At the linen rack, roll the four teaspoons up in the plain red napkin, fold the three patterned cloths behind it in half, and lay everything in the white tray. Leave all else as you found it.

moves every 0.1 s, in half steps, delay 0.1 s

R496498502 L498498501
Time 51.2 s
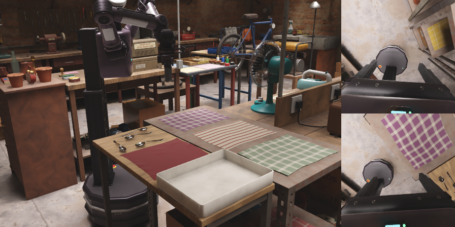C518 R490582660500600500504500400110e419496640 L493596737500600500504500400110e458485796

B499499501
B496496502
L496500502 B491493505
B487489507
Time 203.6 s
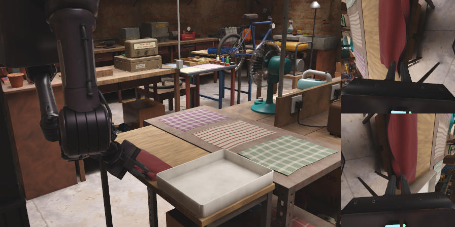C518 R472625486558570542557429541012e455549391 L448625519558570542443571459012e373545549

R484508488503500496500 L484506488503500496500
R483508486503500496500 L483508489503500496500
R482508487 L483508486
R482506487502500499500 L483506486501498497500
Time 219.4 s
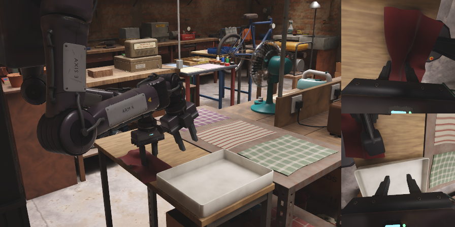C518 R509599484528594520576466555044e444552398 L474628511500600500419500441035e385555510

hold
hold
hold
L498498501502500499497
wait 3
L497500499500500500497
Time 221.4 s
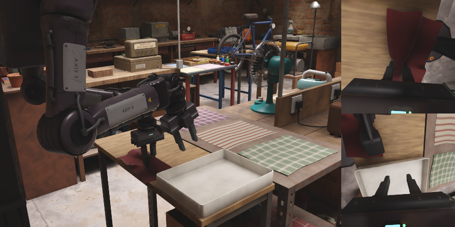C518 R509599484528594520576466555044e444552398 L474628511500600500419501441021e385555511

hold
hold
hold
L498500501500500500497
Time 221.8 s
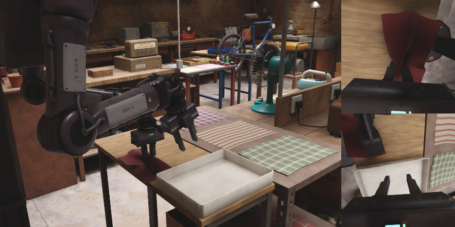C518 R509599484528594520576466555044e444552398 L473628511500600500419500441018e385555511

hold
L498500501500500500497
hold
L497498499500500500497
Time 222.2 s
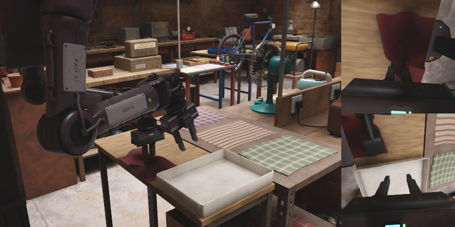C518 R509599484528594520576466555044e444552398 L474628512500600500419500441014e385555511

L497498499
L497500499499500498497
hold
hold
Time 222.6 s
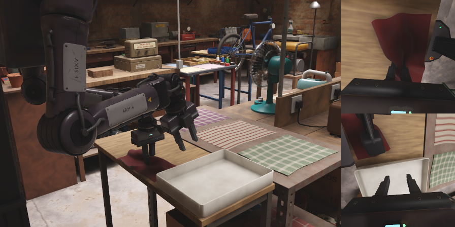C518 R509599484528594520576466555044e444552398 L474628511500600500419500441012e385555510

hold
hold
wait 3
L498496501502500499500
L500490500
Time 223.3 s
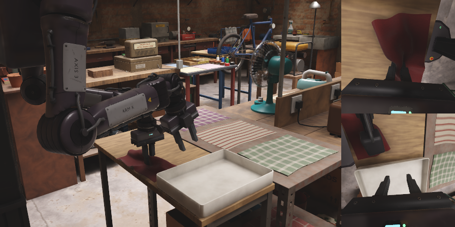C518 R509599484528594520576466555044e444552398 L473628511500600500419500441012e385555510

L501486502
L502484504
L502484504501500497500
L504482503
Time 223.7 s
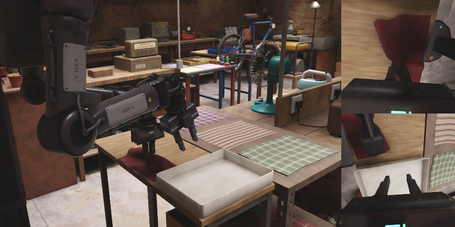C518 R509599484528594520576466555044e444552398 L474626512501600501419501441012e384555511

L504480503502500499500
L506478506
L508478510503500496497
L510474510
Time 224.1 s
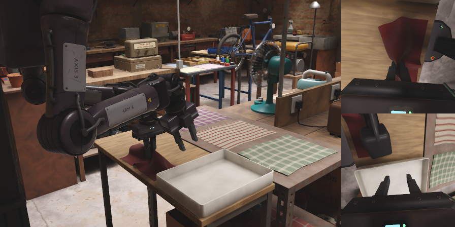C518 R509599484528594520576466555044e444552398 L475621513502600502419502441009e385555512

L511474512
L512474514501500497500
L514476513
L514480513502500499500
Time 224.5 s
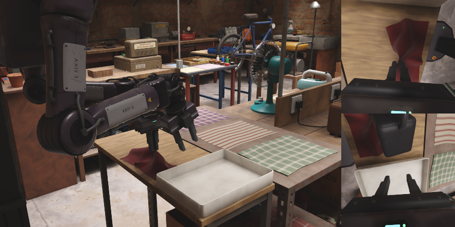C518 R509599484528594520576466555044e444552398 L478616515504600503419505441009e386555512

L516482512502500499497
L514486513
L507492508
hold
